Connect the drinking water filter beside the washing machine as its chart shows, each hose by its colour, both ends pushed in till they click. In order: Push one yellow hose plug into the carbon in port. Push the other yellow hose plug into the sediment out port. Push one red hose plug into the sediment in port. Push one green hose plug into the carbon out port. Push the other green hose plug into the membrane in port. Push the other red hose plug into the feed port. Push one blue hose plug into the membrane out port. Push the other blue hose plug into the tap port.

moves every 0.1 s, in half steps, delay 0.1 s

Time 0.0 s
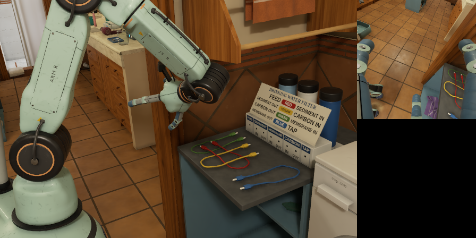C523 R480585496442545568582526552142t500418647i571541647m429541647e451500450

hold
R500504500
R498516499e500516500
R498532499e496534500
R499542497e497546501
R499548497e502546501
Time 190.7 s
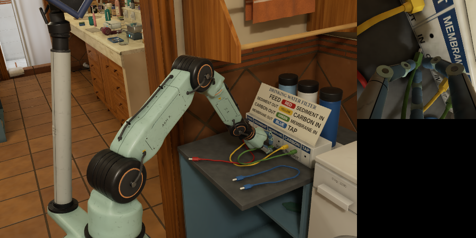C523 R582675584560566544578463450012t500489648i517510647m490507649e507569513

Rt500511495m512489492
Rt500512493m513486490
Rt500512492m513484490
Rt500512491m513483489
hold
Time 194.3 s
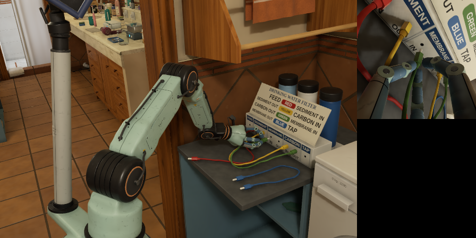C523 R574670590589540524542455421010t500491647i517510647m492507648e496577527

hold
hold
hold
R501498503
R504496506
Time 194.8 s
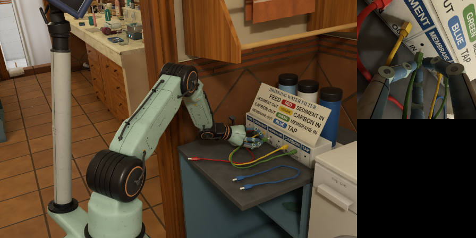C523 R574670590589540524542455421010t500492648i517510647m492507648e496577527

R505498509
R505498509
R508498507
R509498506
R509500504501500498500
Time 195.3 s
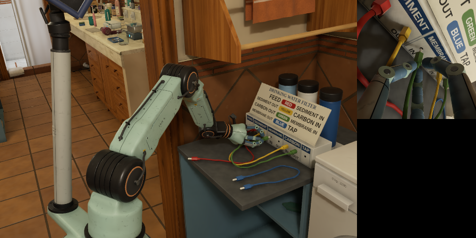C523 R575669592589540524541455421010t500492647i517510647m492507648e496578527

R507502503
R507502503501498498500
R509500504
R509502504t500500499m502495498
R511502504t500500498m503492497
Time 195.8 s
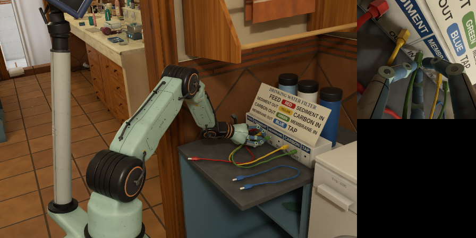C523 R577669593589539525542455421010t500492647i517510647m492507648e497579527

R513500505t500501497m504489495
R513500505t500503497m506487493
R511500504t500506497m508487492
R513498505t500509497m510486492
hold
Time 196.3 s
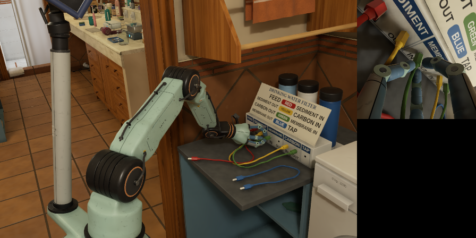C523 R579670594589539525542455421011t500489646i517510647m491505647e498581527

R500502500
R502502501t500505500m504497499
Rt500507500m506496499
Rt500508499m508494498
R506498500t500509497m510490495
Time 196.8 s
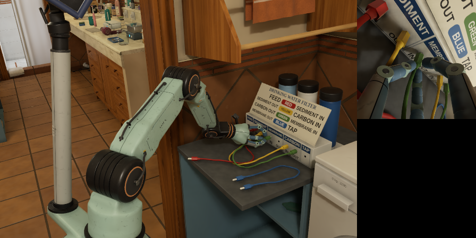C523 R578670594589539525542455421011t500491648i517510647m490508648e497580527

Rt500509495m512486492
Rt500509493m513484490
Rt500491498m506490494
Rt500491497m502494496
Rt500491497m499498498
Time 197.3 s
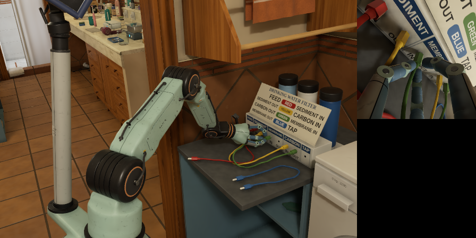C523 R578670594589539525542455421011t500489647i517510647m491505648e498580527

Rt500488500m496504500
Rt500495503m494509503
Rt500500504m493512505
Rt500503503m496508504
Rt500502500m499499500
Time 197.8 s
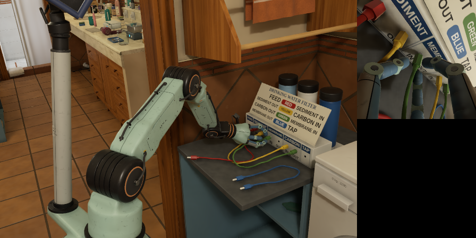C523 R579670594589539525542455421024t500478648i517510647m485513649e498580527

Rt500501499m501495497
Rm499495497
Rt500500499m499497497
hold
hold
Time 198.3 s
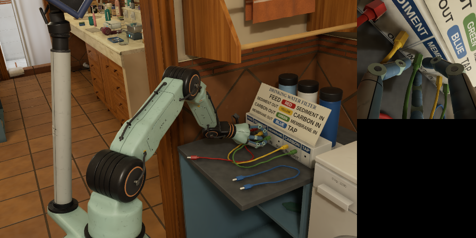C523 R579670594589539525542455421022t500481647i517510647m484510647e498580527

R505498498499490502500
R508498497496478505500
R506498496495472507500
R503500497497474507500
R501500498498484506500
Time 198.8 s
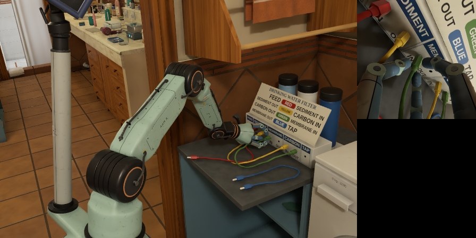C523 R580669594582542538555455430022t500481647i517510647m484509647e500576524

R501500498
hold
hold
Rt500510500m508495500
Rt500511500m509495500
hold
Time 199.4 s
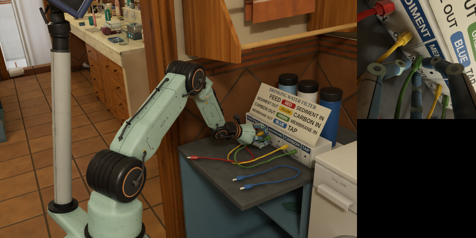C523 R580669594580544541559455433020t500483647i517510647m485509647e501574522

Rt500505499m507496499
Rt500507498m511493497
Rt500510497m512491496
Rt500512495m514489493
Rt500514493m515487490
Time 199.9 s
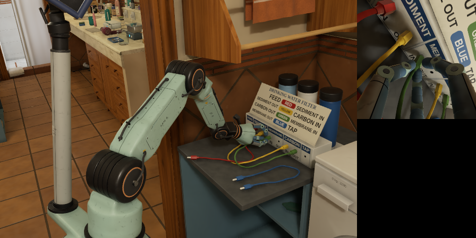C523 R579669593580544541559455433012t500490648i517510647m490507650e501574522

Rt500514491m514486490
Rt500515489m512485490
hold
hold
R503500503
R507500505
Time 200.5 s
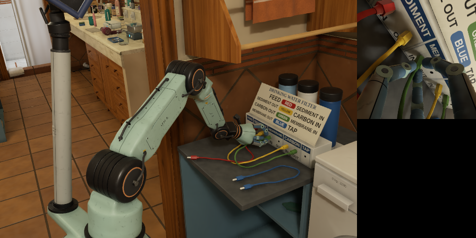C523 R580669593580544541559455433011t500491646i517510647m491508649e501574522

R509498506
R510498506
R512498509
R515498510t500500502m504495498
R518498509t500500503m507491496
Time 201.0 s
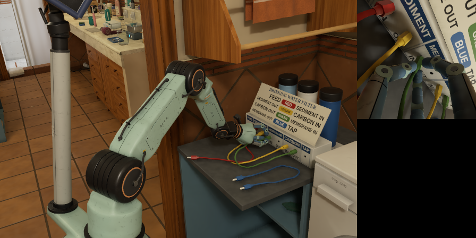C523 R580669594580545541559455433011t500492645i517510647m490508648e501575522

R518498509t500501503m511489493
R518498509t500505500m516489490
R520500510t500508497m518490489
R522500509t500511494m518491489
R524500510
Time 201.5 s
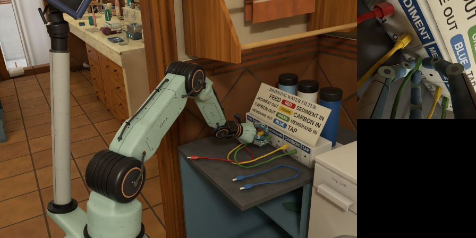C523 R581669595579545541560455434013t500489649i517510647m488505648e502575522

hold
hold
hold
R513498505
R509498504
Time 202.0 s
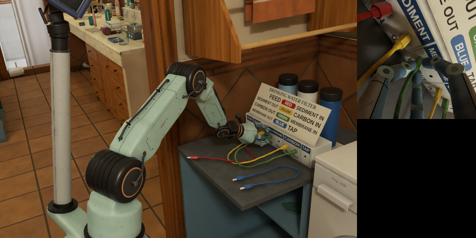C523 R582669595579545541560455433012t500490648i517510647m489507647e502576522

R504500501
R503500499
R503500499
Rt500503498m505494499
Rt500504497m508491498
Rt500506495m508489497
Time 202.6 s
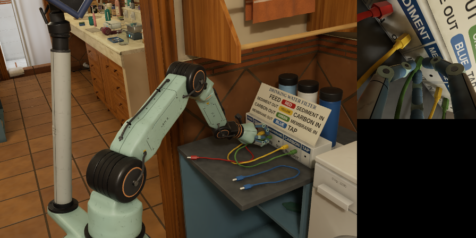C523 R581669595580544541559455433012t500490648i517510647m490507648e502575522

R502500501t500495497m504491495
Rt500490497m494496498
Rt500490497m489500499
Rt500491500m490502499
Rt500499503m494505499
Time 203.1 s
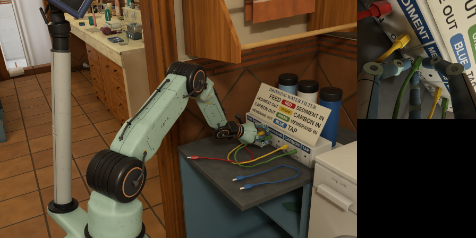C523 R582669595580544541559455433023t500479644i517510647m483504647e502575522

Rt500504503m502503499
Rt500507501m505502500
Rm506500500
hold
Rt500501500
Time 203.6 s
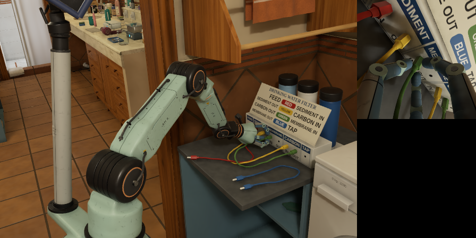C523 R582669595580544541559455433019t500484647i517510647m485508646e502575522

hold
hold
R481488493
R463476485500496500500
R453476482500482500500
R452484481500468500500
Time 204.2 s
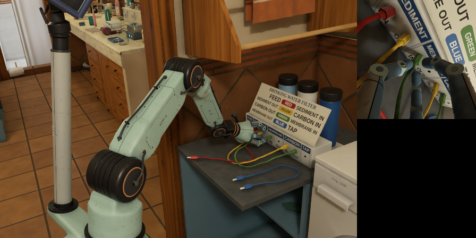C523 R576666593578544544561455435018t500484647i517510647m486508646e500571521

R452490479497458501500
R452492481497452503500
R453494482499450504500
R455498482499448504500
R456500485497446501500
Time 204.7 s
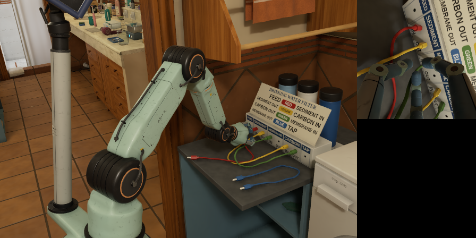C523 R562663588554546571583455466018t500484647i517510647m486508646e501560511

R456498485497446501500
R455500484497444503500
R455500484497440501500
R452502485497436501500
R449502487496434500500
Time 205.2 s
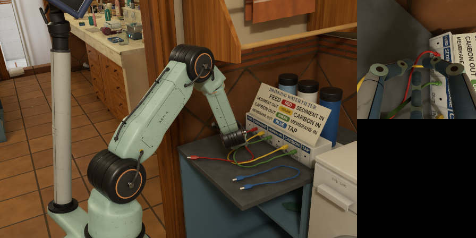C523 R547663585511548587589456514018t500484647i517510647m486508646e507558503

R449504487496432500500
R449504487496430500500
R451506489496430500500
R448508490496430499500
R450508491498430499500
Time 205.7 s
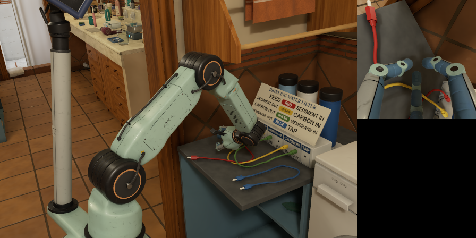C523 R531664581458552574562457565018t500484647i517510647m486508646e513564502

R450508491498430499500
R451510494497430497500
R450512495497432497500
R455514495499438497500
R463514496499448497500
